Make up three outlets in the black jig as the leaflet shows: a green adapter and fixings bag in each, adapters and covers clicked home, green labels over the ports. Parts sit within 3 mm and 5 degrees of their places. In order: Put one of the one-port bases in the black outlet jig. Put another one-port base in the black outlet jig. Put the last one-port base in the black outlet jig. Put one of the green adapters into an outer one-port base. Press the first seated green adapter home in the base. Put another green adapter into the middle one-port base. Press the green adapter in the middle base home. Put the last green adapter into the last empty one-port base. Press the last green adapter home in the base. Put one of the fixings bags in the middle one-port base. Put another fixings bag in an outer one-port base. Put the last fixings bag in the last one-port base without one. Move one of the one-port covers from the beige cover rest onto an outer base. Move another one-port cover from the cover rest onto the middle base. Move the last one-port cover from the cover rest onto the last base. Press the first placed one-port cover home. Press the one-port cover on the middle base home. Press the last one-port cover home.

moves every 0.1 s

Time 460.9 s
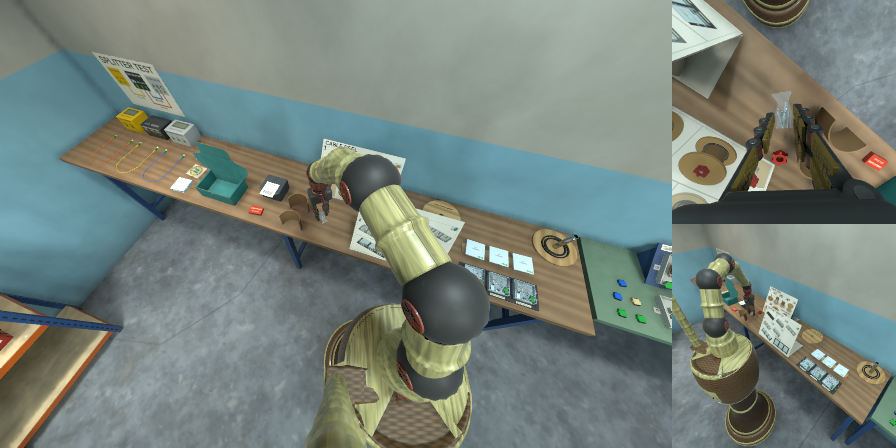C560 R485719392499600501406500465031e518580318

R533444489499496500500
R539449486499495499500
R545453484499494499500
R551460482499493499500
R555467481499492499500
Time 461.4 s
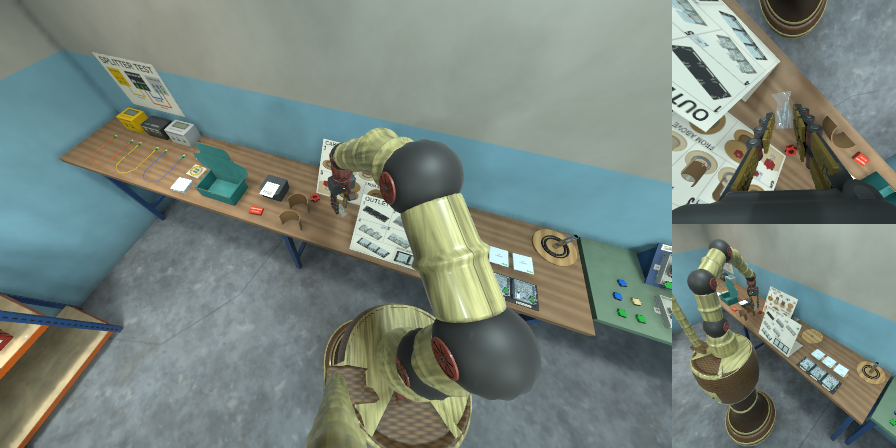C560 R508691384499600501411500454030e531560304

R558474480499492499500
R559479480499492499500
R561484479499492499500
R562488479499491499500
R563492478499491499500
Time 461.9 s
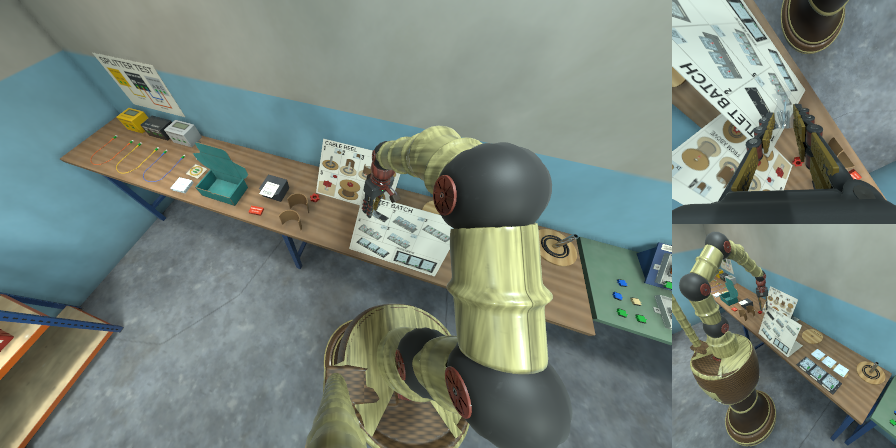C560 R539683374498600501419499441030e545550291

R563496478499491498500
R564499478500492498500
R564501478500492499500
R563503478499491499500
R563505478499491498500
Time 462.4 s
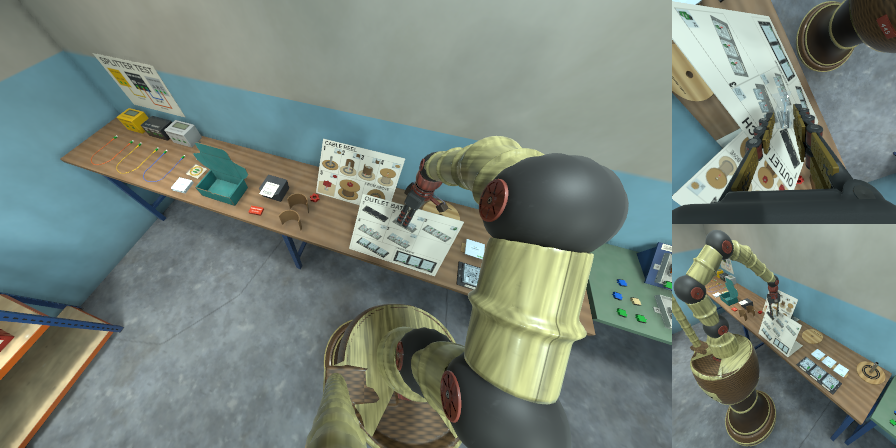C560 R572683363498600500430499429030e555547284

R563507478500491498500
R563509478500491499500
R562510478500492499500
R562512479499492498500
R561514479499491498500
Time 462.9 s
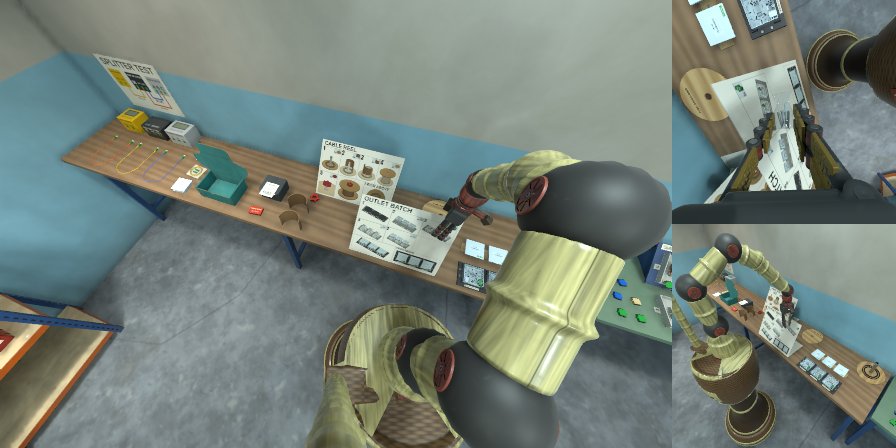C560 R604689352498600500442499419030e566549283

R560517479500491498500
R559520479500492498500
R557523478500492498500
R556527480500492498500
R553531481500493499500
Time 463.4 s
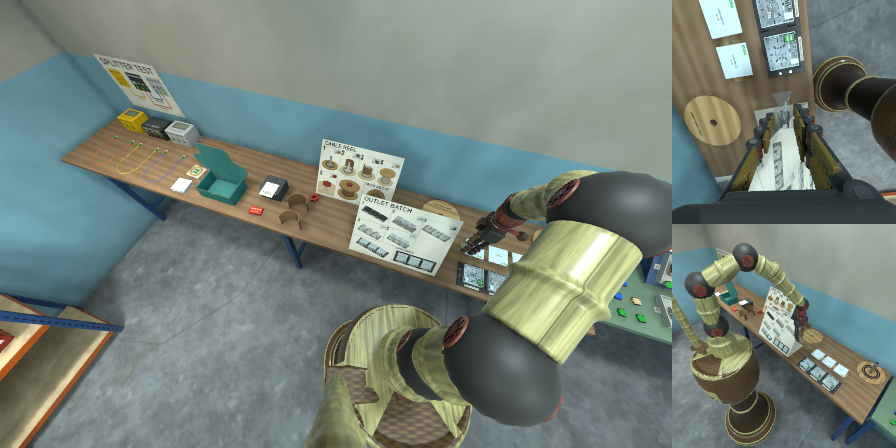C560 R632700343499600501454500411030e583557287

R549537482500494499500
R544543483500494498500
R537549486500494498500
R530554488500495498500
R520554491
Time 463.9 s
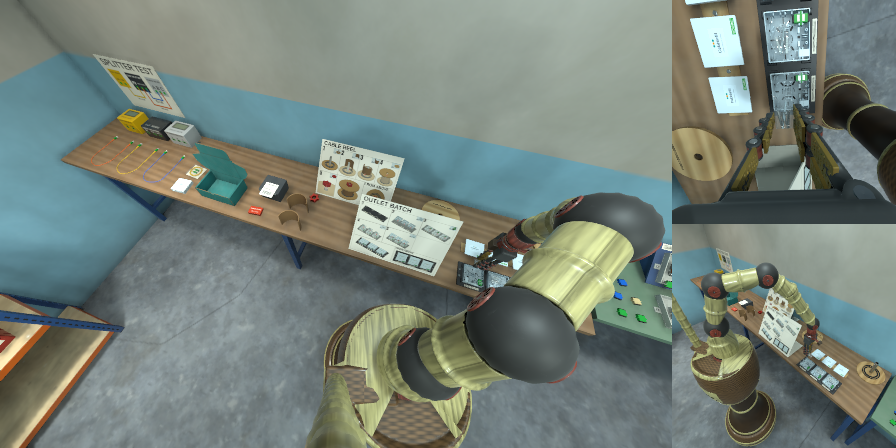C560 R654728335498600500464499407030e603574293

R511550494500498498500
R505538497
R501526498
R499512498
hold
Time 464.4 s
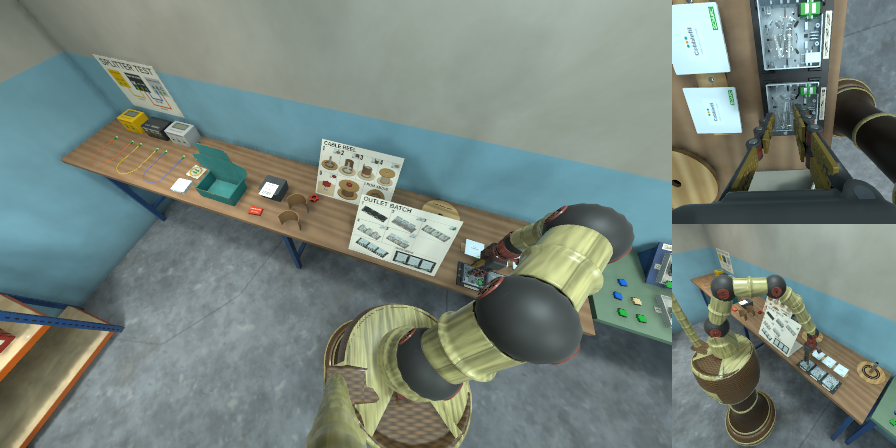C560 R656743334499600500465500406030e610587297

hold
hold
hold
R499499500
hold
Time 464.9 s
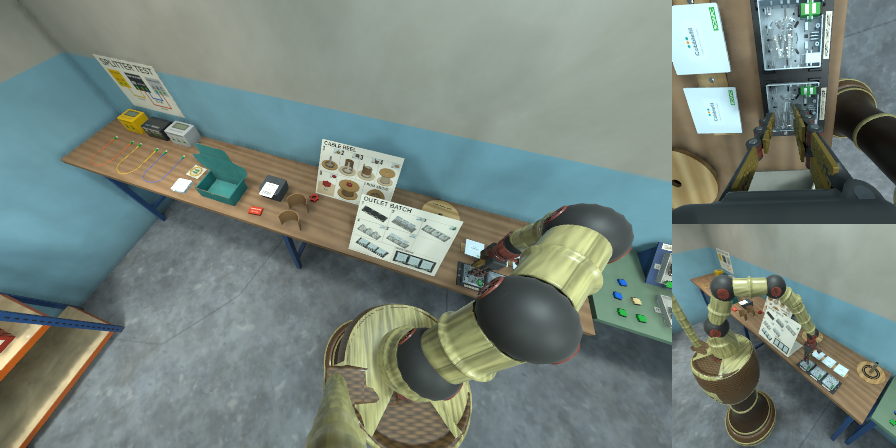C560 R656743334500600500465500406030e610587297

hold
hold
R497500497505500499500
R496503496508500497500
R497506495506500497500
R498506497503500499500
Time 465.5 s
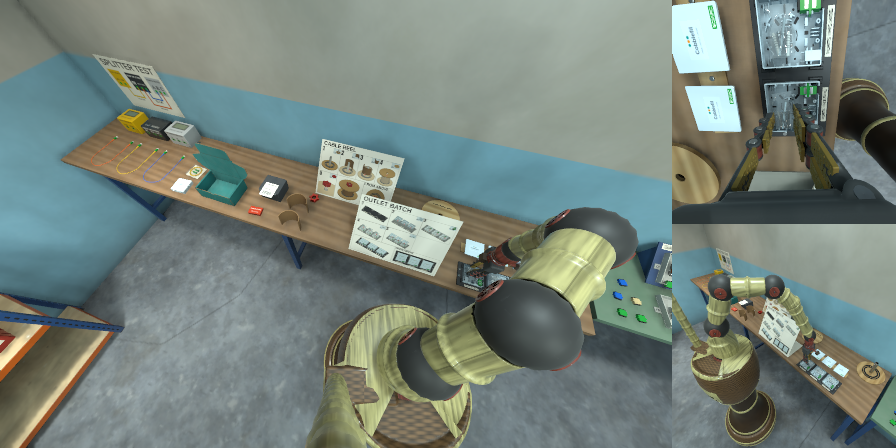C560 R655745333502600507465507406030e609587294

R499504499
hold
hold
hold
hold
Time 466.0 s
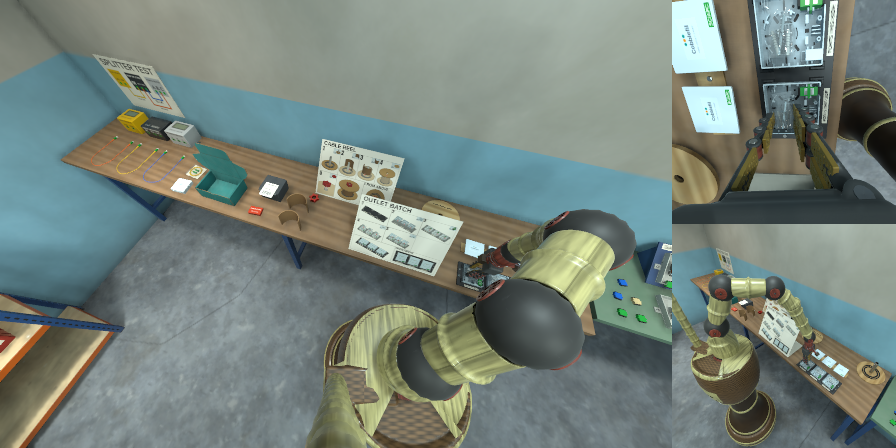C560 R655747333502600508465508407030e610588294

hold
hold
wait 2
R499497499500500500511
hold
hold
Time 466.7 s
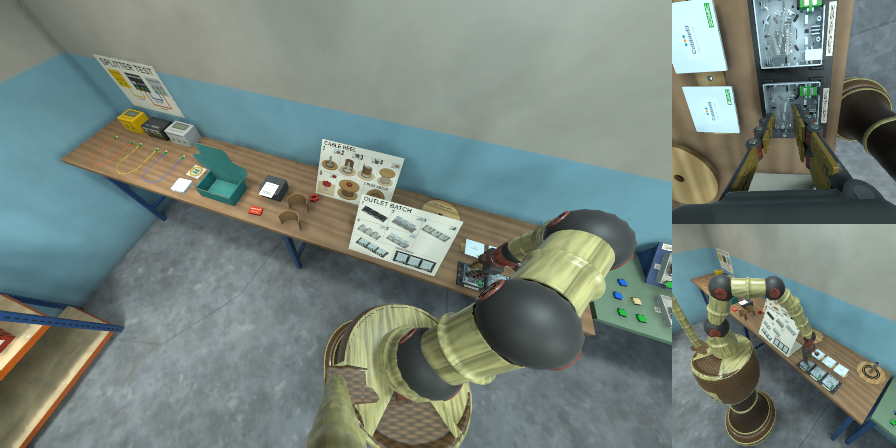C560 R655746333502600508465508407030e610588294

hold
hold
hold
hold
hold
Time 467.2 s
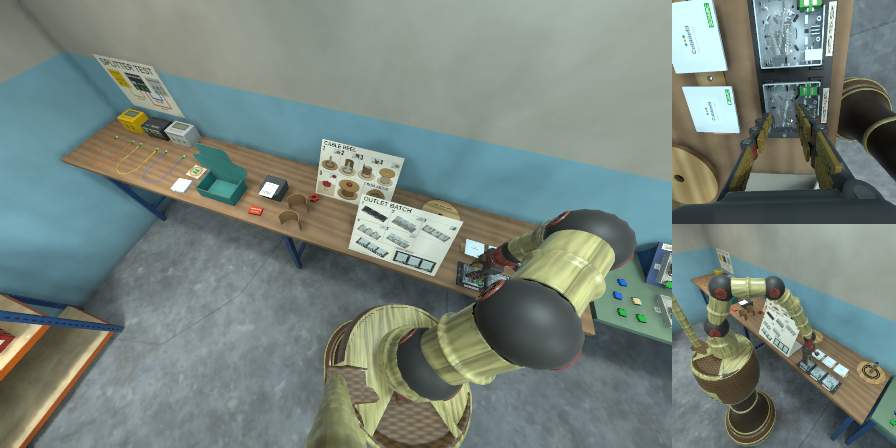C560 R655747333502600508465508407042e610588294

R499496499
R499493499
R499488499
R499485499
R499486499
